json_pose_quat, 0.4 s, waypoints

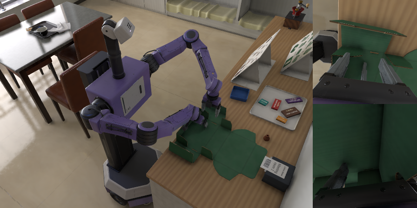R 426 212 20, 3 50 -87, -100 5 0, 92. L 471 268 83, 0 0 -100, 100 -6 0, 78. Base. Camera 796 -718 1174, -42 57 -71, 84 54 -6
{"right": {"position": [0.426, 0.212, 0.020], "rotation": [0.189, -0.665, 0.700, 0.178], "gripper": 0.092}, "left": {"position": [0.471, 0.268, 0.083], "rotation": [0.002, 0.727, 0.687, 0.001], "gripper": 0.078}, "base": [0.000, 0.000, 0.000]}

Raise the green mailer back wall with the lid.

{"right": {"position": [0.427, 0.215, 0.010], "rotation": [0.188, -0.662, 0.703, 0.180]}, "left": {"position": [0.489, 0.269, 0.104], "rotation": [0.004, 0.726, 0.688, -0.003], "gripper": 0.080}}
